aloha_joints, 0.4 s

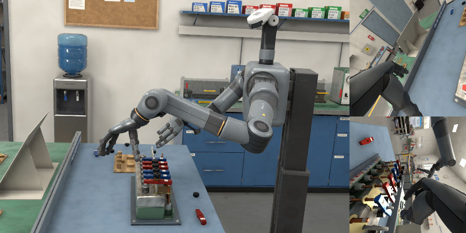R joints 38 20 -70 112 0 -45 -6, 468 200 215, 72 22 -66, -10 97 21, 14, tips 16 26 124, 25 67 125, 6 44 75, -13 40 67. L joints 2 65 15 101 66 -71 -14, 542 540 269, 5 16 -99, -96 27 -1, 96, tips 17 13 122, 29 -106 123, 6 -107 125, -18 -107 121. Torso joints 777. Base. Camera 222 1826 719, 11 -97 -23, -99 -13 5
[0.028, 1.142, 0.262, 1.761, 1.160, -1.240, -0.246, 1.00, 0.017, 0.013, 0.122, 0.029, -0.106, 0.123, 0.006, -0.107, 0.125, -0.018, -0.107, 0.121, 0.655, 0.347, -1.223, 1.948, -0.005, -0.784, -0.100, 0.14, 0.016, 0.026, 0.124, 0.025, 0.067, 0.125, 0.006, 0.044, 0.075, -0.013, 0.040, 0.067, 0.777, 0.000, 0.000, 0.000]

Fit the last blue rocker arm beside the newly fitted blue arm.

[0.001, 1.099, 0.222, 1.747, 1.119, -1.176, -0.265, 1.00, 0.017, 0.013, 0.122, 0.029, -0.106, 0.123, 0.006, -0.107, 0.125, -0.018, -0.107, 0.121, 0.594, 0.334, -1.245, 1.874, -0.078, -0.701, -0.091, 0.14, 0.016, 0.026, 0.124, 0.025, 0.068, 0.125, 0.006, 0.044, 0.074, -0.013, 0.041, 0.066, 0.812, 0.000, 0.000, 0.001]
